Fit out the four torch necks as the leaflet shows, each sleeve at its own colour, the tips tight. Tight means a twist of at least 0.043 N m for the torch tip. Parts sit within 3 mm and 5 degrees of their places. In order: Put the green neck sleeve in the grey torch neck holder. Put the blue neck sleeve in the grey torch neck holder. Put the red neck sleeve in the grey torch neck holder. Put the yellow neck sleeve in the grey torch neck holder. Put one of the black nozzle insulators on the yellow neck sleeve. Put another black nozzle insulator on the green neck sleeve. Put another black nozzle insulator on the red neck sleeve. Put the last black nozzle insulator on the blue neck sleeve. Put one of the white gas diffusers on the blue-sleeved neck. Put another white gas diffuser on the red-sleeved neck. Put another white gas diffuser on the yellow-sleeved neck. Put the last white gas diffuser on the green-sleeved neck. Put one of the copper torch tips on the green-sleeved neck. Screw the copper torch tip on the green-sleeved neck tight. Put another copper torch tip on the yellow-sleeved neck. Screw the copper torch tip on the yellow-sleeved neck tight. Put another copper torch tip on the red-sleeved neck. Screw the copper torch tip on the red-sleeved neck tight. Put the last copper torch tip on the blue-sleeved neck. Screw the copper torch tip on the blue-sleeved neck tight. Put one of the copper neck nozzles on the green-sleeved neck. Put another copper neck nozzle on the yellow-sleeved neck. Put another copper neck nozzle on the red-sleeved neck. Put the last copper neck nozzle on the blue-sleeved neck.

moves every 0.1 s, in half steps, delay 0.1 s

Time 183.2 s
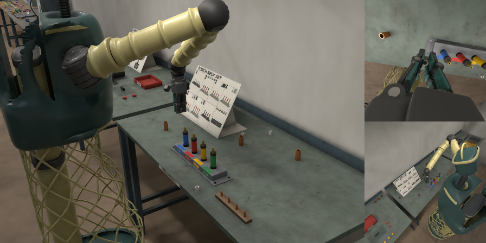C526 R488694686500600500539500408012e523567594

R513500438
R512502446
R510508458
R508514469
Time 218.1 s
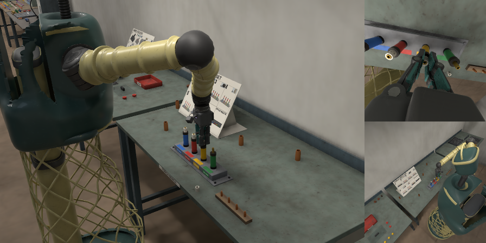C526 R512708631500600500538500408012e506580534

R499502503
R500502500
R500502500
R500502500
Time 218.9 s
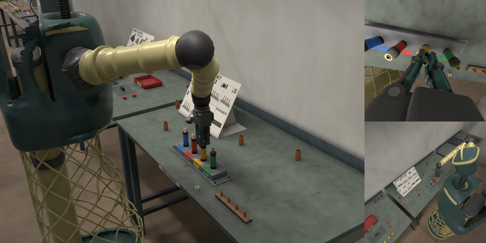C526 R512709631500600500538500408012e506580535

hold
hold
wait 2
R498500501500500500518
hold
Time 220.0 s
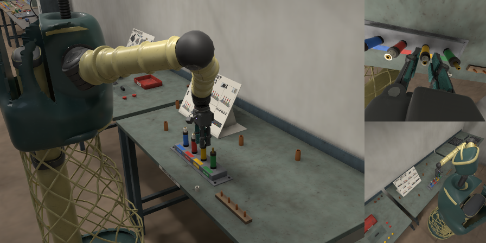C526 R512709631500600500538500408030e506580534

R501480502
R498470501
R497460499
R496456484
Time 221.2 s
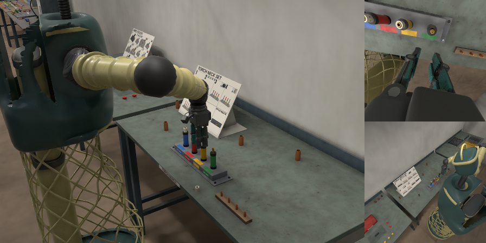C526 R508697606500600500539501408031e478589503

R489514440
R488524445498500501503
R488538445e412620458
R488552451e428590473
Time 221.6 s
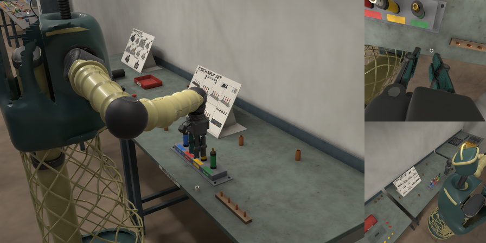C526 R505701592499600501539501408035e457611488

R490564461e457546486
R495564474
R498558488
R499546496
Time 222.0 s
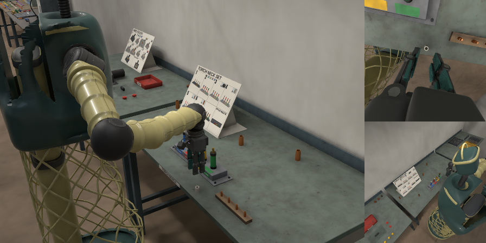C526 R504715585499600500539501408034e446625484

R499542498e529470509
R500534500
R501526502
R499522503500500500505
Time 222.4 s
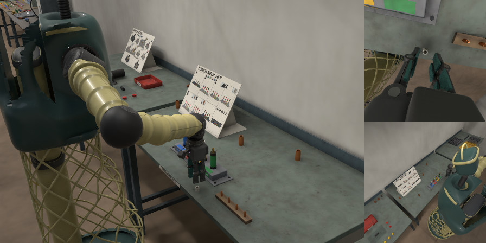C526 R503724584499600500539500408034e453617486

R498520501
R498516501
R500512500501500497497
R501508502
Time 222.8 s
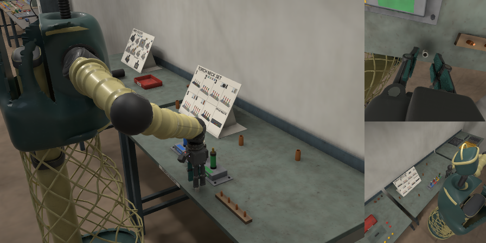C526 R503728584500600500539500408039e461610489

R499504503
R499502503
hold
R500500500
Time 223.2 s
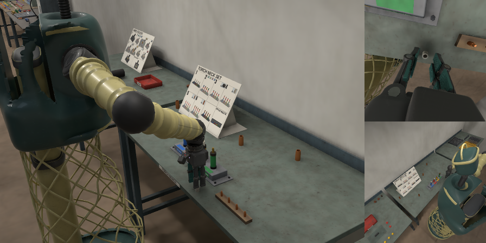C526 R503729584500600500539500408037e462609490

hold
hold
hold
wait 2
R498508501
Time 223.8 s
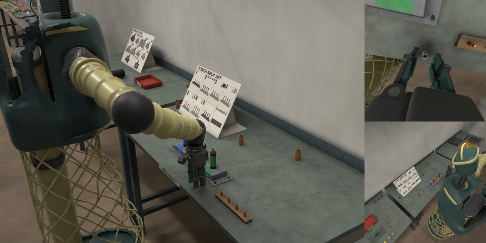C526 R504729584500600500539500408037e462609490

R499518503500500500496
R499522503
R499522503498500501497
R500518500
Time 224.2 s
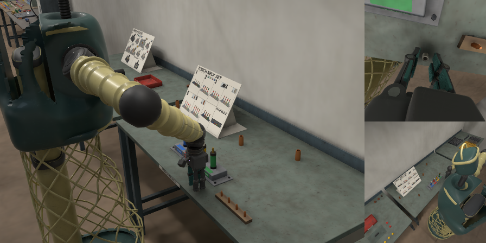C526 R503733584500600500539500408030e467606493

R501516502
R501512502
R498508501
hold
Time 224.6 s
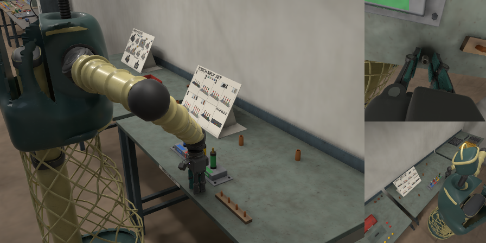C526 R503737584500600499539499408030e472603497

R498500501502500499503
hold
R500500500500500500495
hold
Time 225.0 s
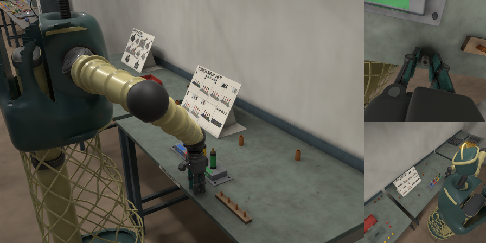C526 R503737584500600500539500408033e472604496

hold
R499498503
hold
hold
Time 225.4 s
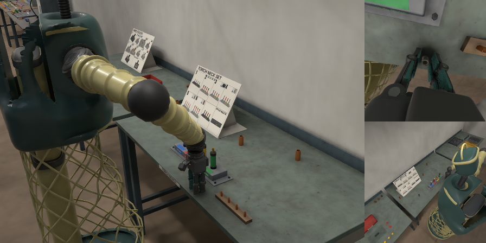C526 R503737584500600500539500408029e472603497

R500500500500500500493
hold
hold
R498498501
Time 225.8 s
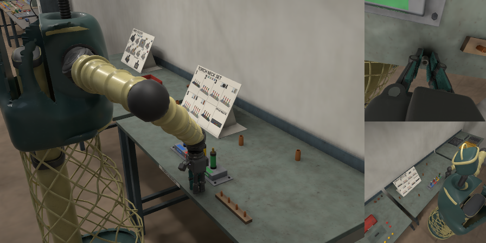C526 R503737584500600500539500408022e472603496

R498498501500500500486
hold
hold
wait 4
R500490500
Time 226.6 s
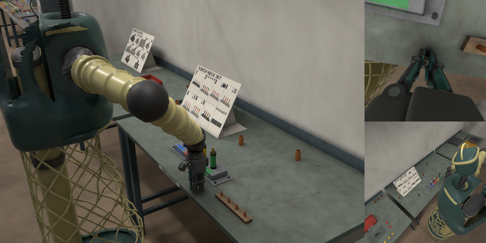C526 R503737584500600500539500408013e472604496

R500478500
R498466501
R498456501
R500446500
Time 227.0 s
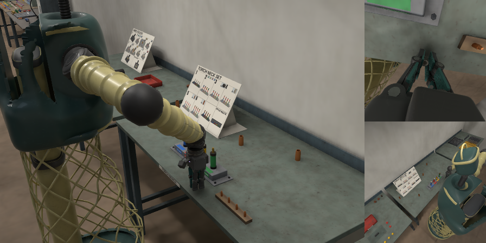C526 R503732584500600500539500408013e466605493

R501436502e409594457
R500426500e411602467
R499422498
R500420504e465542492
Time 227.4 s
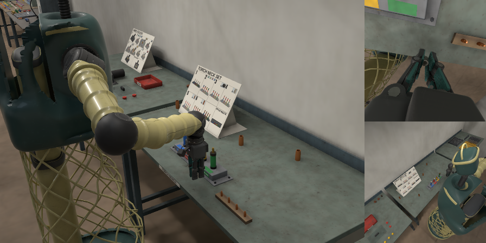C526 R504718584500600501539501408013e447624484

R504420511
R513426523
R521436535
R529456543
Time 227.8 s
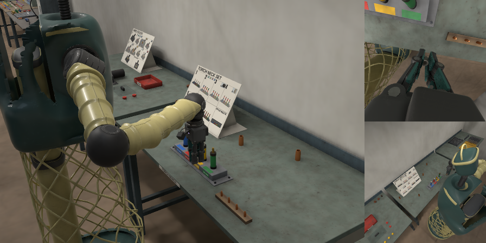C526 R505701587500600500539500408012e445628483

R530474546
R533482550e587392545
R536490557
R540498566
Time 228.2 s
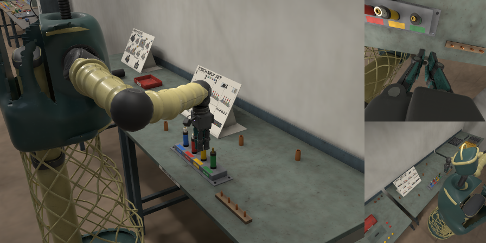C526 R511694596500600499539499408012e463604491

R538502563
R532502552
R525506538
R517512530
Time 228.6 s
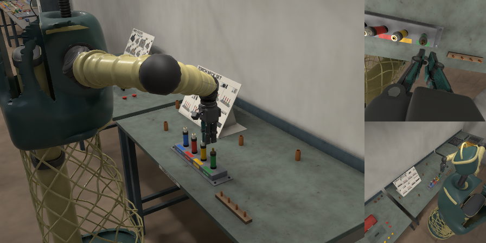C526 R519694609500600499539499408012e482587506

R513520519e524500523
R506524511
R502520506
R501516502
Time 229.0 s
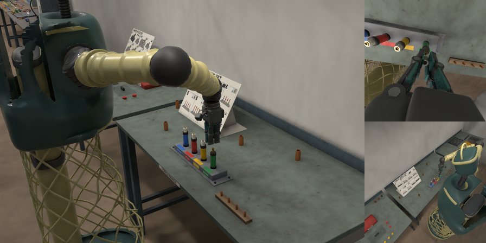C526 R522698614500600500539500408012e488585512

R500514500
R500510500
R500506500
R498504501
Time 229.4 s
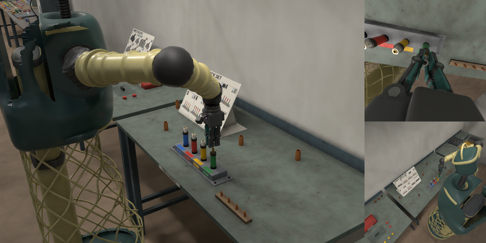C526 R522701614500600500539500408012e490586514

hold
R499500503
hold
hold
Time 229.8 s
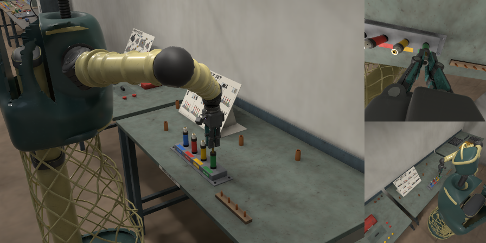C526 R522702614500600500539500408012e490586514

R500500500
hold
R501502502
R499502503
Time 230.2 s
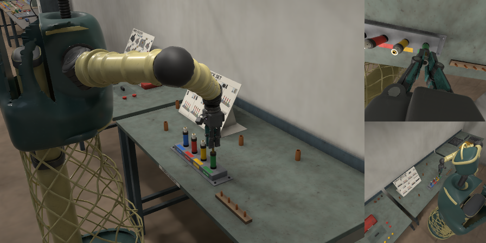C526 R522702614500600500539500408012e490586514

R498502501
R498502501
R500504500
hold
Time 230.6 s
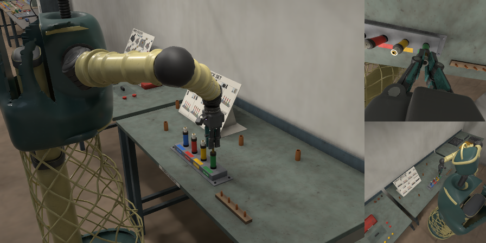C526 R522703614500600500539500408012e491586514

R499502503
R499502503
R498504501
R500508500
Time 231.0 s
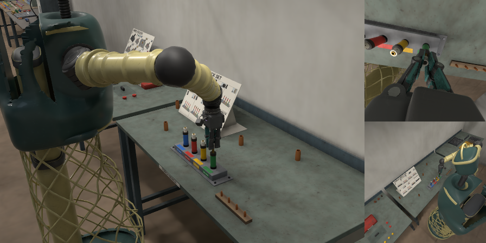C526 R522704614500600500539500408012e491586515

R500510500
R501510502
R499510503
R499510503
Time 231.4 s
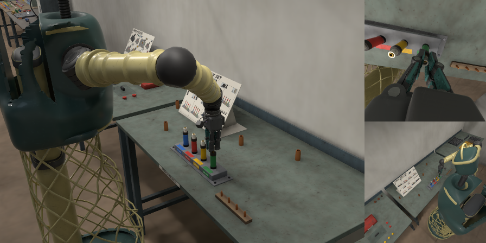C526 R522706614500600500539500408012e492587515

R498510501
R500508500
R500504500
R499502503
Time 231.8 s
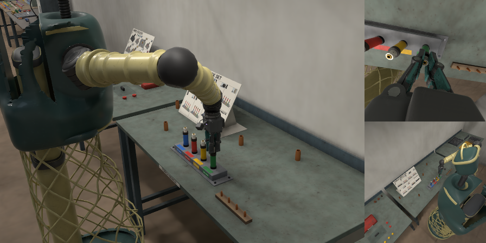C526 R522708614500600500539500408012e493587516

R499502503
R499502503
R498502501
R498502501
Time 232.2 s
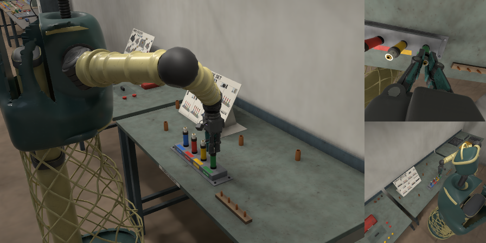C526 R522709614500600500539500408012e493587516

R500504500
hold
R500500500
hold
hold
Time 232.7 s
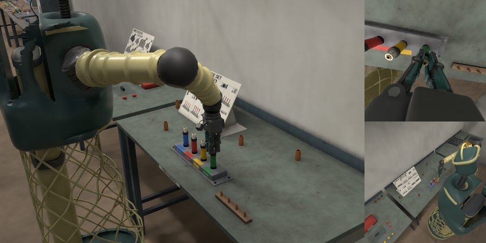C526 R522709614500600500539500408012e493587516

R499500503
hold
hold
R500500500500500500514
hold
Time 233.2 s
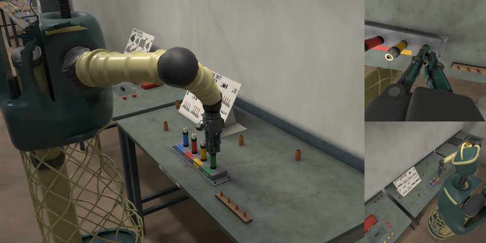C526 R522709614500600500539500408012e493587516

hold
hold
R499498503
hold
